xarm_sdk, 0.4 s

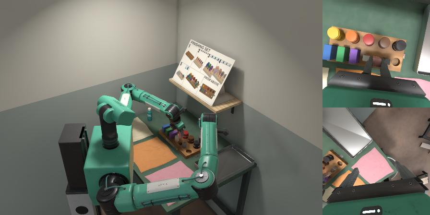R 534 68 267, 0 0 -100, 0 -100 0, 110. L 444 443 117, 30 18 -94, 50 -87 -1, 22. Base. Camera 253 -1123 1321, 3 84 -54, 100 -5 -1
right.set_servo_cartesian([534.0, 67.9, 266.7, 179.9, 0.1, 0.0])
right.set_gripper_position(850)
left.set_servo_cartesian([443.8, 442.6, 116.9, -179.3, -20.4, 29.4])
left.set_gripper_position(167)
base.move(0.0, 0.0, 0.0)

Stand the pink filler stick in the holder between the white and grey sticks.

right.set_servo_cartesian([533.9, 68.4, 266.7, 180.0, 0.1, 0.0])
left.set_servo_cartesian([444.3, 435.5, 78.6, -179.7, -20.1, 29.5])
left.set_gripper_position(138)
base.move(0.0, -0.1, 0.0)
